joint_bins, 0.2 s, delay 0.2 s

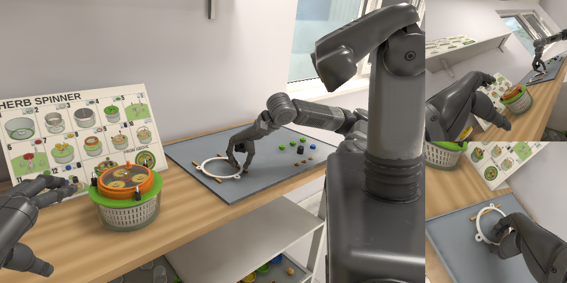R joints 114 103 -85 140 76 -78 47, 355 -380 50, 0 0 -100, 99 -15 0, 20, tips 15 29 125, 24 65 125, 7 64 125, -10 41 66, -22 39 59. L joints 122 65 -109 98 5 48 91, 503 157 181, 15 -75 -64, -12 63 -77, 96, tips 15 12 123, 21 -106 124, 4 -106 125, -13 -107 122, -28 -104 102. Torso joints 169. Base. Camera 182 385 467, 30 -86 -40, -94 -34 2

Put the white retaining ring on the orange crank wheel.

123 130 123 129 121 135 130 54 128 128 128 128 128 128 128 128 128 128 128 128 128 128 128 129 128 128 128 128 128 129 255 128 128 128 128 128 128 128 128 128 128 128 128 128 128 128 127 128 128 128
